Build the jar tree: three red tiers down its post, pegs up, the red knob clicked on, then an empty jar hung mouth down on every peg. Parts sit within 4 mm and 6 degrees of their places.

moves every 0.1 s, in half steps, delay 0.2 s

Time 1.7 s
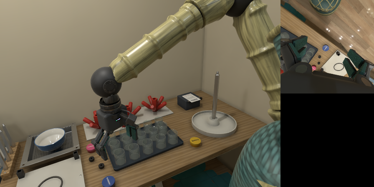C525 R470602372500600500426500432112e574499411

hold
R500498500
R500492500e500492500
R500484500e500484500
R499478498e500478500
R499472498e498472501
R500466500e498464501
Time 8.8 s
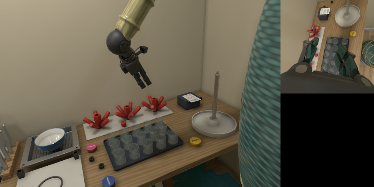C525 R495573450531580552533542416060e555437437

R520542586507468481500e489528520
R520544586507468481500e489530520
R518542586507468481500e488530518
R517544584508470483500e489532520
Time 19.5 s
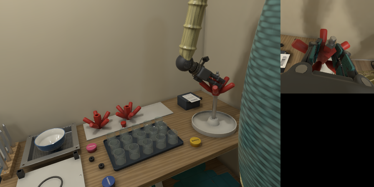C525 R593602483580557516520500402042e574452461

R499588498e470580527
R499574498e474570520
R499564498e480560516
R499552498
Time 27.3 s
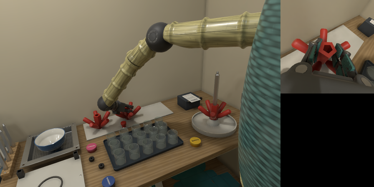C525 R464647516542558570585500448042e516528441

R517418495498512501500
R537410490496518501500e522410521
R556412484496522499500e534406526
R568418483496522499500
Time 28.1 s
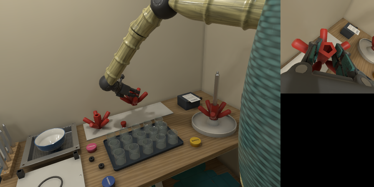C525 R479618512554560559575499434042e524495446

R585434478498518499500e551420513
R585436478498518499500e552422508
R587438476498518499500e557426509
R587440476498516499500e558430507
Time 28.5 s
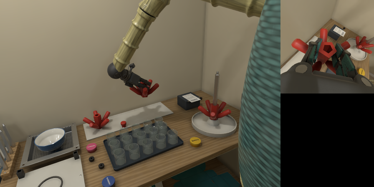C525 R495604508560561552567498425042e535476449

R589442477498516499500e559432504
R591442477499516498500e561434502
R593444476499516498500e562436499
R592446474499516498500e564440499
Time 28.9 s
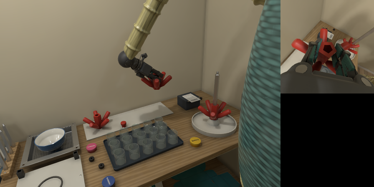C525 R516590502566562543557496418042e547459450

R592446474499516498500e565442496
R593448476499514498500e565444494
R595452476499514498500e566446492
R594454474499514498500e566450490
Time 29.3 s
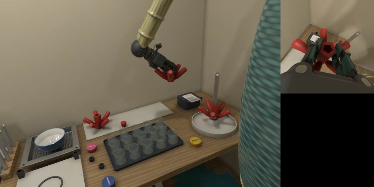C525 R536578497571561536547496412042e562445449

R597454475501516498500e570454489
R597456475501516498500e569456487
R599460475501514496500e569458485
R599462475501514498500e568460483
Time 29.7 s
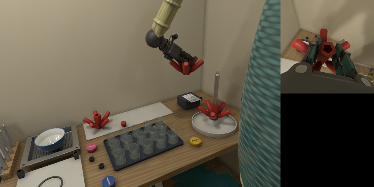C525 R555569492574561530540496408042e577433447

R599468475501516498500e566464484
R595476476503516497500e560472485
R585488478505514496500e547482489
R560502483503512497500
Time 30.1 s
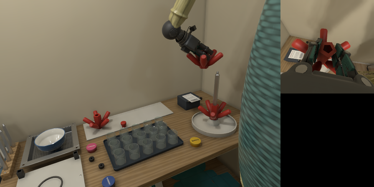C525 R579559486578560521528497404042e593424443

R532512489503510497500
R512510497
hold
R499498498
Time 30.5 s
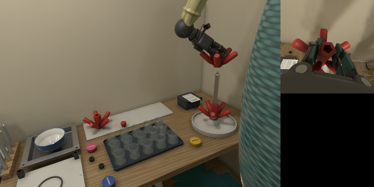C525 R593559483580558516520500402042e599422442

hold
hold
hold
hold
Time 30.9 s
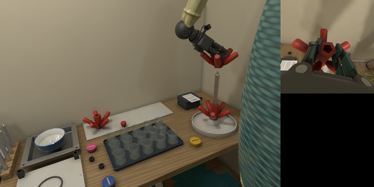C525 R593560483580557516519500402042e598422443

hold
R501508498500498500500
R501518498501496502500
R499522498
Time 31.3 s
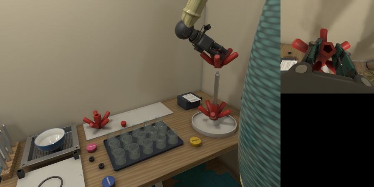C525 R593560483580557516519500402042e598422443

R498524499e492514517
R500526500e491518519
R500526500e488518516
R499524498e487516514
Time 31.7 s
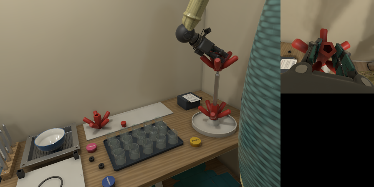C525 R593565482580558517521500402042e596425445

R499524498500498500500e487516514
R499528498e486518516
R499530498e484522517
R500542500e479530522
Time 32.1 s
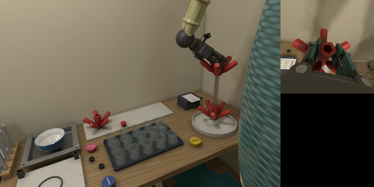C525 R593571483580558517521500402042e594429449

R498554501e473540528
R498576499e461558540
R499592498e455572546
R500598500e454576544
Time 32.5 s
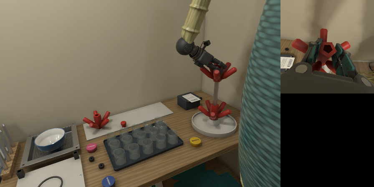C525 R593580483580558518521500402042e589435454

R500590500e461574538
R499578498e467566532
R499564498e474556526
R499552498e481544520
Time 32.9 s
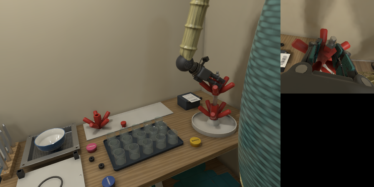C525 R593601483580557518522500402042e578452463

R499540498
R499526498
R499514498
hold
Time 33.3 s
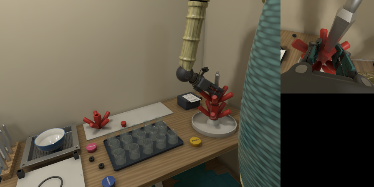C525 R593614483580558518522500402042e573463468

R500500500
hold
hold
R500500500500500500512
hold
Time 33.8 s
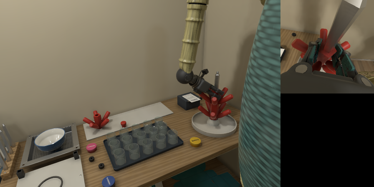C525 R593616482580558518522500402042e572464468

hold
hold
hold
hold
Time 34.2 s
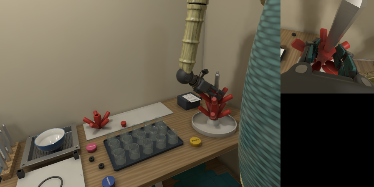C525 R593616482580558518522500402054e572465468

R491490498
R478478496
R460460490e500470484
R445446488500498500506e497460474
R431442490501486502500e479454460
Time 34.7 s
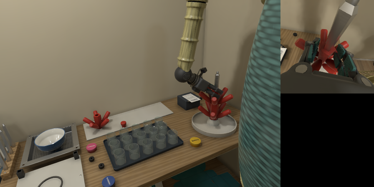C525 R590612482580558518522500402054e572463467

R421446493502472501500e464454452
R412458496504466501500e453464451
R410474496502464501500e450478454
R407484501502464501500e448486456
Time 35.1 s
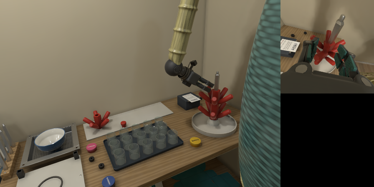C525 R574600480576558530535502407060e568453459

R405490504502464501500e447494459
R402496505502462501500e446500461
R400500505504462501500e446506461
R397504504504462501500e446510463
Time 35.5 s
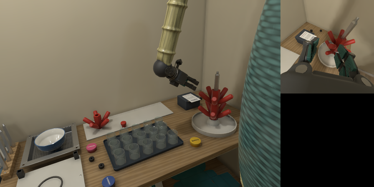C525 R553597481564558550560504420060e556449449

R398506506502464499500e451512466
R396510506502464499500e452514468
R396512506502464499500e455518471
R394514507502462499500e458518474
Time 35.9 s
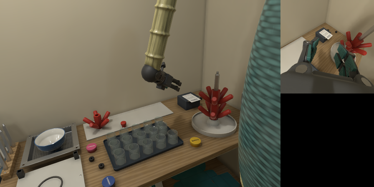C525 R530598482547557567580505440060e544451441

R394516507502462499500e460520476
R396516508500464500500e465522479
R398518508500464500500e465526479
R396520506502464499500e466528481
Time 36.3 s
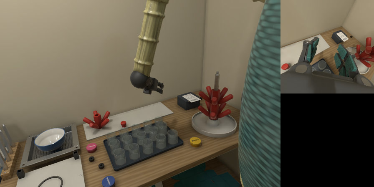C525 R506601483528556578593504464060e534456435

R396520506502464499500e469530486
R396524508500464500500e472530489
R399524510500466500500e475530492
R398526508500466500500e476534494
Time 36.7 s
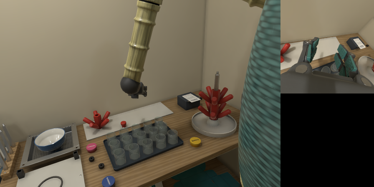C525 R486605484509555583599503487060e527462431

R398528508500464500500e476538496
R398528508499464498500e479540500
R399530510499464498500e482542503
R401534511498466501500e483546507
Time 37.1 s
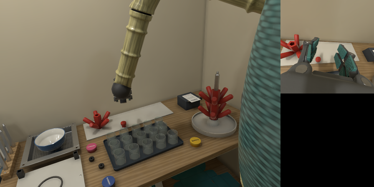C525 R460611486486555582599502516060e521470429

R403536510498466501500e484550511
R403540510499464498500e488556516
R408546511499462498500
R421550514498464499500
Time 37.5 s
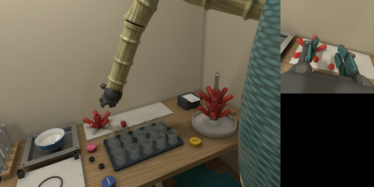C525 R438619488466556576591501540060e516481429

R436550516498468499500
R463540515498476501500
R484528511498484501500
R496512507
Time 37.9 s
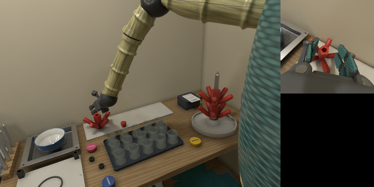C525 R421629490450557565579499561060e514495433

hold
hold
hold
hold
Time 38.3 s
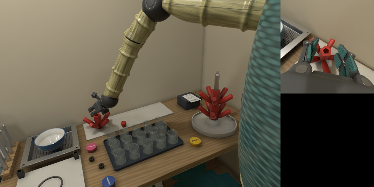C525 R420632491447558562576500565060e515499436

hold
hold
hold
R499510502
R496522507
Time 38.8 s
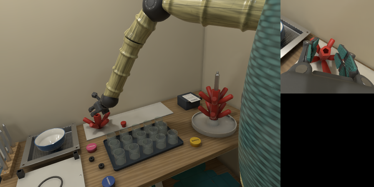C525 R420632491447558562576500565060e515499436

R491538511
R485550514
R487552512
R491542511
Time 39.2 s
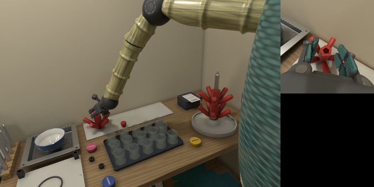C525 R419635493447558562576500565060e514504436

R494526508
R497514505
R499506502
hold
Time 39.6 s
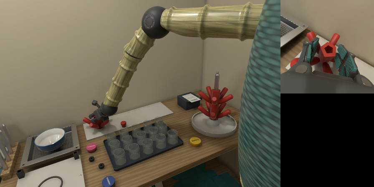C525 R417646496447558562576500565060e513515436

hold
R500502500500500500490
R500500500500500500490
R500500500500498500490
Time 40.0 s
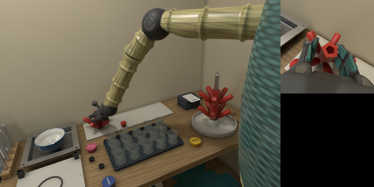C525 R416647496447558562576500565060e513516436

R500500500501498502480
hold
hold
hold
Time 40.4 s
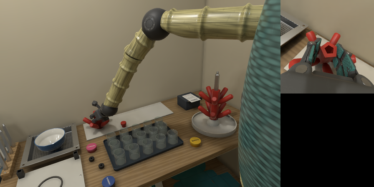C525 R416647496446557562575500566042e513516437

hold
R500486500
R500470500500502500500e502474501
R502444499498508501500e500448492
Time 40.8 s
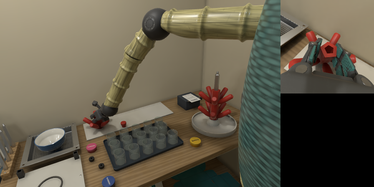C525 R416647496446557562575500566042e513516437

R510424497496516499500e494426477
R522414496494526500500e497414474
R537414492492534500500e516416498
R551418490491538498500e524418504
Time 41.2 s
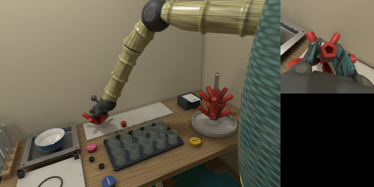C525 R417636496450558564579501561042e513505435

R562420491491538498500e521416494
R570424489493538498500e522418490
R575426485493538496500e527420492
R581430486493538496500e532424495
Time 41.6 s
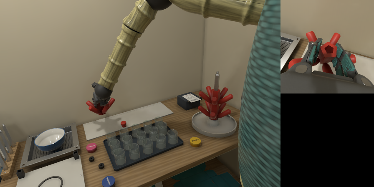C525 R428618494468562571592505538042e517486434

R584432489493536496500e535428499
R587436490493536496500e537434500
R588438488495538495500e540438501
R589440485494536493500e540444503
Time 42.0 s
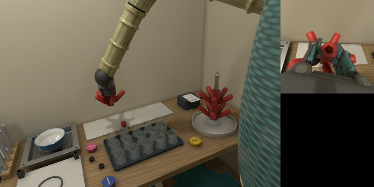C525 R445603491489567574599504511042e524469433

R592442487494536493500e533442491
R595444490496536493500e532442487
R594446488496536493500e538448494
R597448490496538493500e544454502
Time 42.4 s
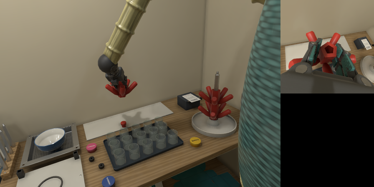C525 R465590489510570571599501485042e533455432

R597450492496538493500e547458506
R597452492498536492500e545460506
R599454491498536492500e548462507
R599456491498536492500e547464506
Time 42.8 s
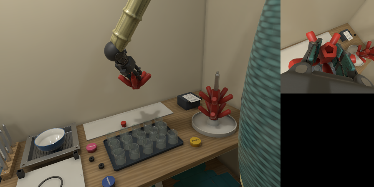C525 R486578486531571563591496459042e542445432

R601458490498536492500e547466506
R600460493500536492500e548468507
R602460494500538492500
R604462494500538492500
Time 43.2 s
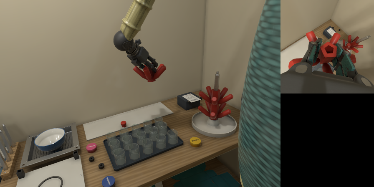C525 R508569484550570551577491437042e553436433

R602464494500536492500
R602466494502538491500e550478509
R602470494502538491500e551482513
R601474497502538493500e549482511
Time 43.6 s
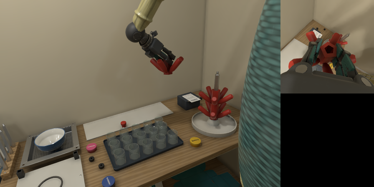C525 R530561483565567536557488419042e564429434

R599476499502538493500e546484510
R597478498504538493500e544488510
R595482498504538493500e543492511
R591486499504538493500e541494512
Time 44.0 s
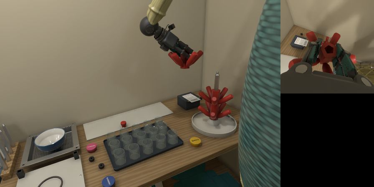C525 R550556483575564519535487407042e575425437

R587492501506538492500e539498514
R584496502507538494500
R577500501507536494500
R569508502507536494500
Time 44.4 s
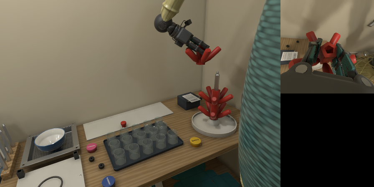C525 R573552483581559496503490401042e585424439

R561514502507536496500
R547522504508534498500
R532526502508530498500e514518527
R516522500505522496500e506516523
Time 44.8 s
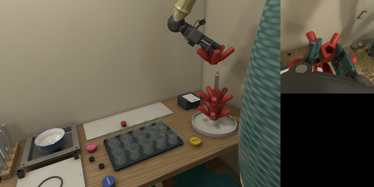C525 R588554483579557476475495403042e591425443

R506516498504512499500
R499508498502506499500
R499500498502502499500
hold
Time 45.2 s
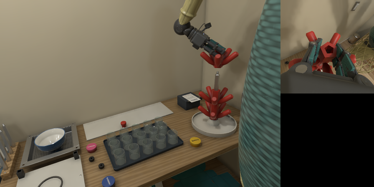C525 R593560484574557465458499409042e593428448

hold
hold
R499506498
R501516498502502499500
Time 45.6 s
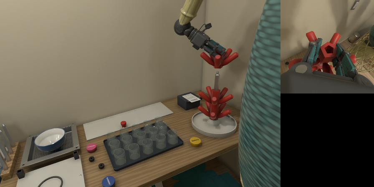C525 R593560483574557465457500410042e593428448

R501522498
R499524498502500501500
R499526498
R499524498
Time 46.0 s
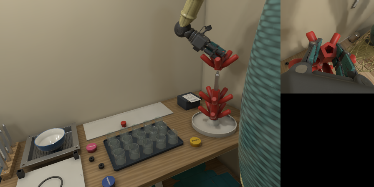C525 R594562483574557465457501410042e592430450

R499524498
R500524500
R500526500e499518517
R500528500
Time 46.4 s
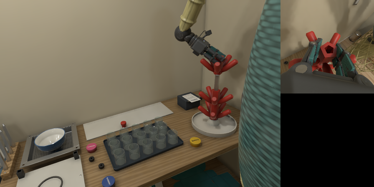C525 R594569483574558466457501410042e590433452

R500540500
R499550498
R499556498
R500556500
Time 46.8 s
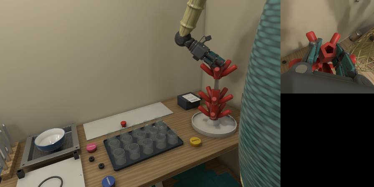C525 R594576483574558465457501410042e588438456

R500548500e490536524
R499536498
R499524498
R499514498
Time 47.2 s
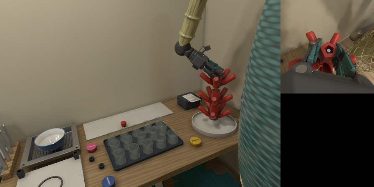C525 R594588483574558465457501410042e584446462

R499506498
hold
hold
R499498498500500500512
